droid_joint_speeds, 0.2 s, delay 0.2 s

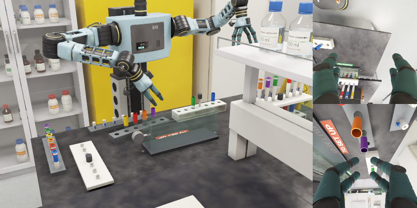R joints 95 72 -107 123 106 -50 -126, 414 -151 137, 10 57 -82, -97 22 3, 23, tips 19 -20 131, 19 19 131, -19 19 131, -19 -19 131. L joints 127 107 -94 121 93 -107 -75, 340 461 293, 26 0 -97, 0 100 0, 112, tips 19 66 131, 19 -66 131, -19 -66 131, -19 66 131. Torso joints 687. Base. Camera 1462 -810 615, -78 49 -38, 54 84 -3

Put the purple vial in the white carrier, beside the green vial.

[-0.03, 0.00, -0.02, -0.01, -0.02, 0.03, -0.02, 0.80, 0.000, 0.000, 0.000, 0.000, 0.000, 0.000, 0.000, 0.000, 0.000, 0.000, 0.000, 0.000, 0.00, 0.00, 0.00, 0.00, 0.00, 0.00, 0.00, 0.00, 0.000, 0.000, 0.000, 0.000, 0.000, 0.000, 0.000, 0.000, 0.000, 0.000, 0.000, 0.000, 0.000, 0.000, 0.000, 0.00]
